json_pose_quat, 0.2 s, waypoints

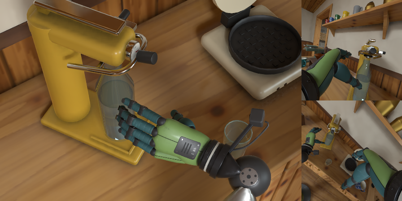R 462 0 505, 0 0 -100, 93 36 0, 96, tips 15 -12 123, 21 106 124, 4 106 125, -13 107 122, -28 104 102. L 583 305 259, 92 12 -37, -13 -81 -58, 96, tips 15 13 123, 21 -106 124, 4 -107 126, -13 -107 121, -28 -105 102. Camera 99 510 1042, 53 -22 -82, -40 -92 -1
{"right": {"position": [0.462, 0.000, 0.505], "rotation": [0.001, -0.567, -0.824, 0.000], "gripper": 0.096, "thumb": [0.015, -0.012, 0.123], "index": [0.021, 0.106, 0.124], "middle": [0.004, 0.106, 0.125], "ring": [-0.013, 0.107, 0.122], "little": [-0.028, 0.104, 0.102]}, "left": {"position": [0.583, 0.305, 0.259], "rotation": [0.219, -0.799, 0.220, -0.515], "gripper": 0.096, "thumb": [0.015, 0.013, 0.123], "index": [0.021, -0.106, 0.124], "middle": [0.004, -0.107, 0.126], "ring": [-0.013, -0.107, 0.121], "little": [-0.028, -0.105, 0.102]}}

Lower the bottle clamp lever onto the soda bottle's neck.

{"left": {"position": [0.578, 0.295, 0.279], "rotation": [0.268, -0.791, 0.270, -0.480], "index": [0.021, -0.105, 0.125], "ring": [-0.013, -0.106, 0.122]}}
